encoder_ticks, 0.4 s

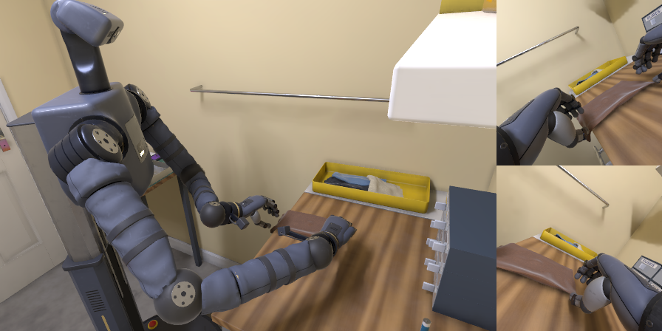R joints 32 37 -39 75 106 -32 -57, 634 -170 178, 29 46 -84, 65 55 53, 28, tips 15 26 124, 21 68 125, 4 68 125, -12 69 122, -27 71 109. L joints 29 -2 -78 90 -43 -108 100, 479 -38 178, 54 15 -83, -67 -51 -53, 27, tips 14 -26 124, 21 -68 125, 4 -68 125, -13 -69 122, -27 -70 109. Torso joints 808. Base. Camera 324 -817 768, 11 89 -44, 98 -16 -8
2410,2473,1601,2901,3256,1684,1398,28,15,26,124,21,68,125,4,68,125,-12,69,122,-27,71,109,2376,2030,1159,3067,1556,818,3190,27,14,-26,124,21,-68,125,4,-68,125,-13,-69,122,-27,-70,109,808,0,0,2048

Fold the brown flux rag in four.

2397,2520,1583,2973,3216,1743,1491,31,15,24,124,21,70,125,4,69,125,-12,70,122,-27,72,109,2367,2062,1162,3140,1548,844,3141,30,15,-25,124,21,-69,125,4,-69,125,-13,-70,122,-27,-73,109,809,0,0,2048
